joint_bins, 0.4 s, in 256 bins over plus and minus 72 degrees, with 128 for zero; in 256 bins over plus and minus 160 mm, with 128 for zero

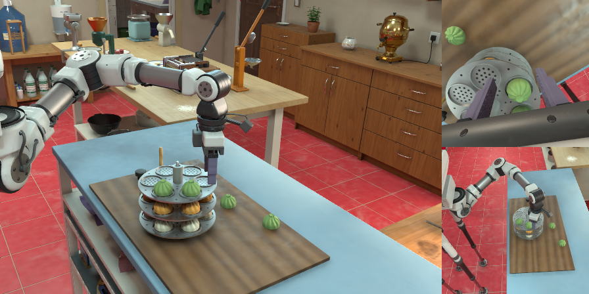R joints -39 109 84 107 70 90 -38, 686 -136 198, -1 0 -100, -51 -86 1, 60. Torso joints 658. Base. Camera 68 -922 706, 58 71 -40, 78 -62 4

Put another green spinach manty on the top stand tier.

150 117 143 94 140 124 149 139 128 128 128 128
